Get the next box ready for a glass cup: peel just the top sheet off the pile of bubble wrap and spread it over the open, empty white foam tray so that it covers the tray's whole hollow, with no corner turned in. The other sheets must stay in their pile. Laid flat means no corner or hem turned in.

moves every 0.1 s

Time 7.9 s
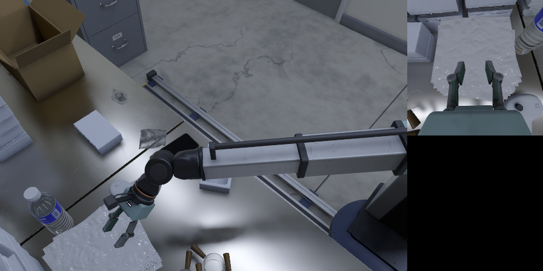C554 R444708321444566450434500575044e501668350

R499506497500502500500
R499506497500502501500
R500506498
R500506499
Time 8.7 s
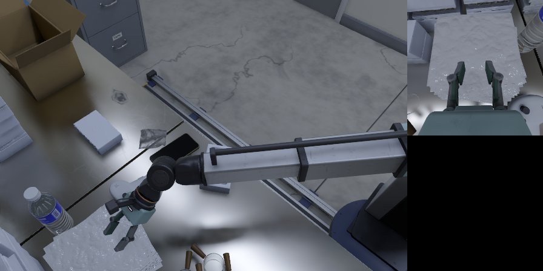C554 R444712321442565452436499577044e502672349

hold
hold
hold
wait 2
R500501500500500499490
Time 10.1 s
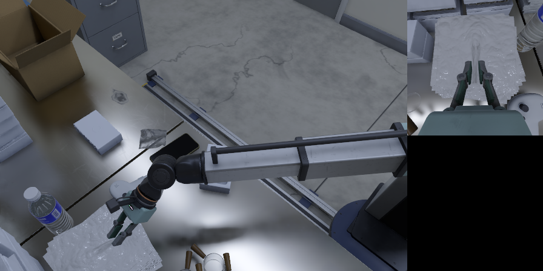C554 R445711321442565451436500577011e502671350

R501500501500500500493
R501500501
R501500501
R501497501
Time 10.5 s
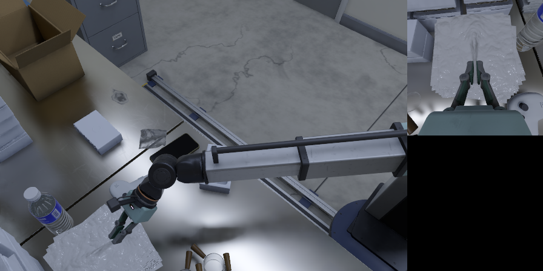C554 R445711322442565451436500577006e503671350

R501492501
R501483501
R502473502
R502461503
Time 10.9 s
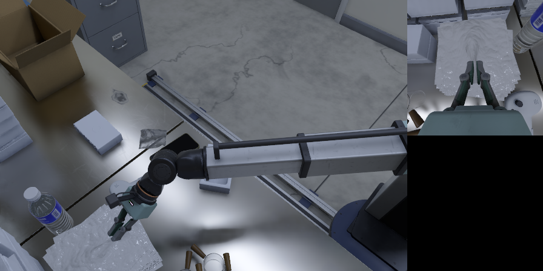C554 R446705322442566452436500577006e503667350

R504452504
R507446506
R512442510500501499500
R521446519501505498500
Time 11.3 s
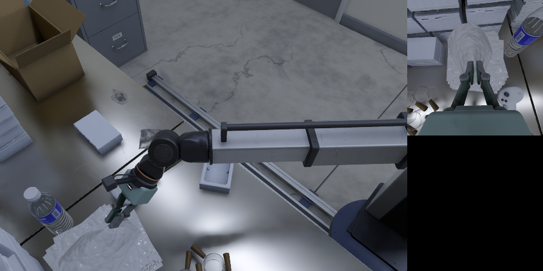C554 R448686325442566452436500577006e506651352

R530454527502510497500
R539469535503514496500
R545482539503515496500
R549495542502515496500
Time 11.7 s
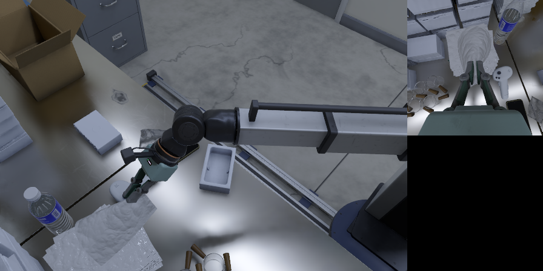C554 R462676336439570463449500586006e519638356

R550501543502513496500
R550505543502512496500
R550506543502512496500
R550507543502512496500
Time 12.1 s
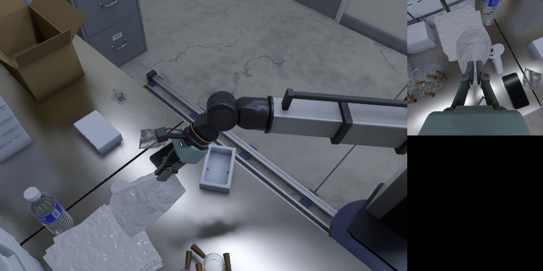C554 R477677349437573472460500592006e537637364

R551507543502512496500
R550507543501511496500
R550506543501511496500
R550506543501512496500
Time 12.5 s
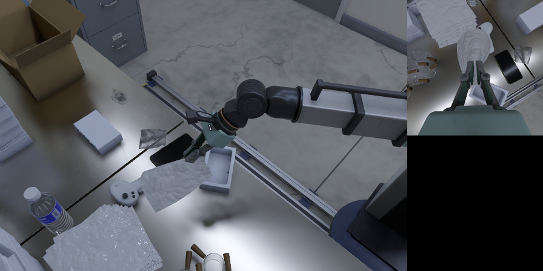C554 R494679364437576482473501596006e554638372

R550506542501512496500
R548506540501511496500
R544506537501510496500
R537505532501509497500
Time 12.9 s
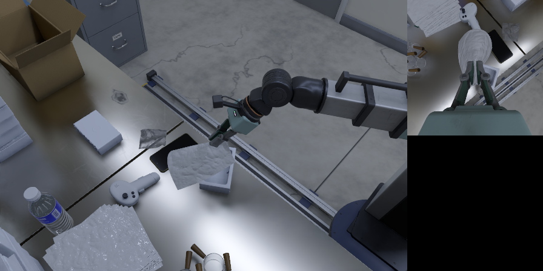C554 R512682380439579491487501599006e569638379

R530504525501507497500
R522503519501505498500
R515502512
R508501507500502499500
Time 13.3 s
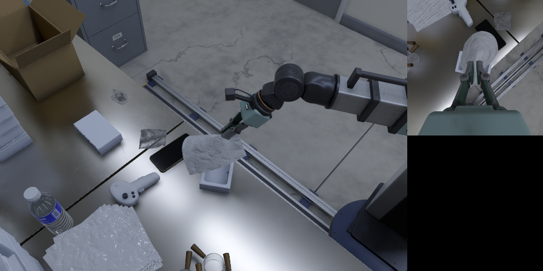C554 R519683386440580495493500600006e577639382

hold
hold
hold
hold
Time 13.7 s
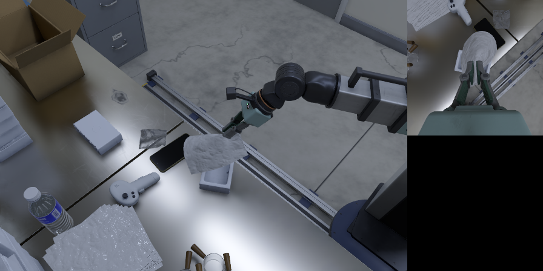C554 R520683386441581496493500600006e577639383

hold
hold
hold
hold
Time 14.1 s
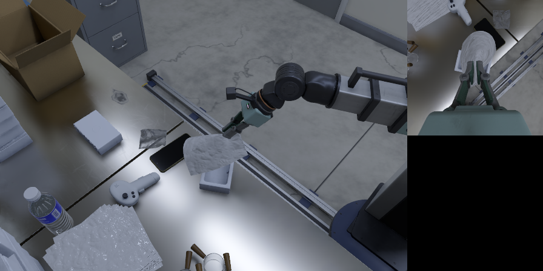C554 R520683386441581496493500600006e577639383

hold
hold
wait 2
R500504500
R501508500
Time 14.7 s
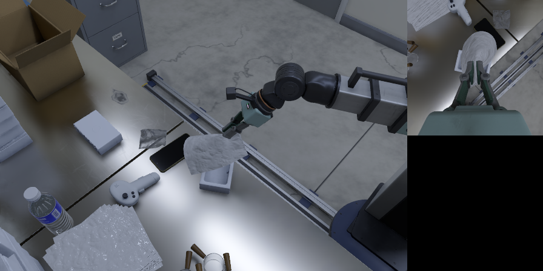C554 R520683386441581496493500600006e577639383

R502516500
R503524500
R504532500500500501500
R504537500
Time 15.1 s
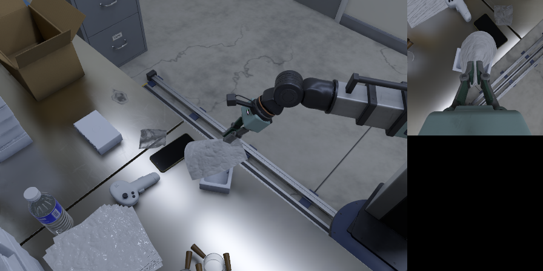C554 R520688386441581496493500600006e578645383

R507540500500500502500
R509540500500500504500
R512539500500500506500
R514538501500500508500
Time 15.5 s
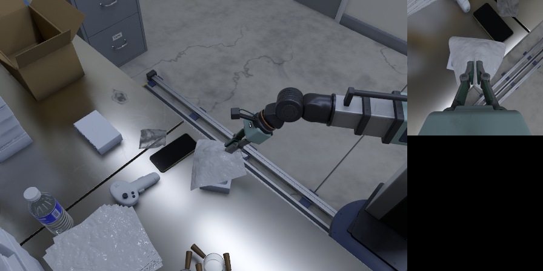C554 R523704386437578496493500600006e583657383

R515535501500500508500
R514530501500501507500
R510522501500501505500
R507515501500500503500
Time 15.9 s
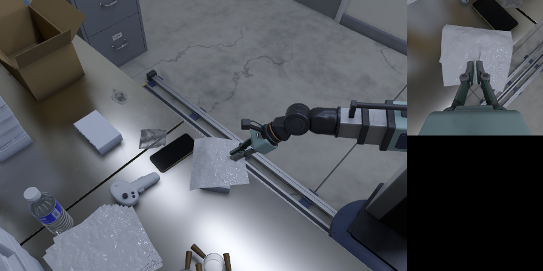C554 R527714387431572496494500600006e591668383

R503508501500500502500
R502504500
hold
hold
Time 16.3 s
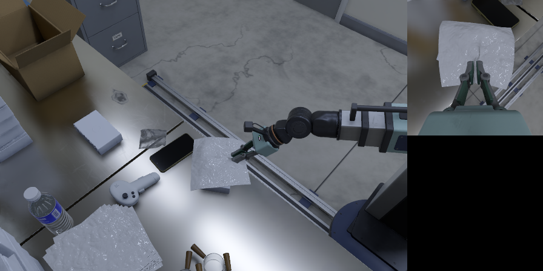C554 R528716387429571496494500600006e592671383

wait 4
R500500499
hold
hold
hold
R500500500500500500534
hold
